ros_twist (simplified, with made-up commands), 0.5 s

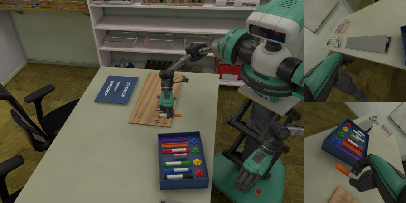R 446 -286 121, 0 0 -100, 67 74 0, 11, tips 15 34 124, 24 60 125, 6 60 126, -10 42 56, -22 42 51. L 552 294 246, 1 0 -100, -100 0 -1, 96, tips 15 12 123, 21 -106 124, 4 -106 125, -13 -107 122, -28 -104 102. Base. Camera 1216 642 1196, -45 -63 -63, -78 62 -6

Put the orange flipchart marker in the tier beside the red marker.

right_twist: {linear: {x: 0.124, y: 0.195, z: -0.003}, angular: {x: -0.01, y: 0.00, z: 0.13}}
right_gripper: {position: 0.000}
right_thumb: {thumb_x: 0.000, thumb_y: 0.000, thumb_z: 0.000}
right_index: {index_x: 0.000, index_y: 0.000, index_z: 0.000}
right_middle: {middle_x: 0.000, middle_y: 0.000, middle_z: 0.000}
right_ring: {ring_x: 0.000, ring_y: 0.000, ring_z: 0.000}
right_little: {little_x: 0.000, little_y: 0.000, little_z: 0.000}
left_twist: {linear: {x: 0.000, y: 0.000, z: 0.000}, angular: {x: 0.00, y: 0.00, z: 0.00}}
left_gripper: {position: 0.096}
left_thumb: {thumb_x: 0.000, thumb_y: 0.000, thumb_z: 0.000}
left_index: {index_x: 0.000, index_y: 0.000, index_z: 0.000}
left_middle: {middle_x: 0.000, middle_y: 0.000, middle_z: 0.000}
left_ring: {ring_x: 0.000, ring_y: 0.000, ring_z: 0.000}
left_little: {little_x: 0.000, little_y: 0.000, little_z: 0.000}
cmd_vel: {linear: {x: 0.000, y: 0.000}, angular: {z: 0.000}}
